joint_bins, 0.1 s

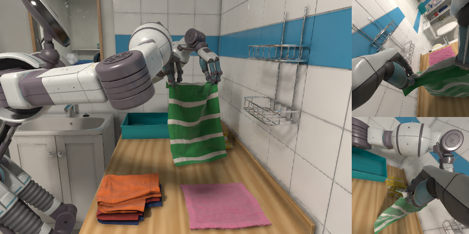R joints 127 46 -75 120 -102 64 -151, 665 -6 400, 21 8 -97, 63 75 20, 1, tips 21 42 154, 33 62 155, 6 66 156. L joints 108 21 -45 80 83 -82 -26, 844 -24 400, 16 -13 -98, -25 95 -17, 3, tips 21 -46 154, 29 -72 153, 6 -66 156. Torso joints 413. Base. Camera 414 -1132 543, 22 94 -26, 97 -22 1

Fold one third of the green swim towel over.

132 127 131 129 130 132 131 0 128 128 128 128 128 128 128 128 128 130 129 130 132 129 125 132 0 128 128 128 128 128 128 128 128 128 128 128 128 128
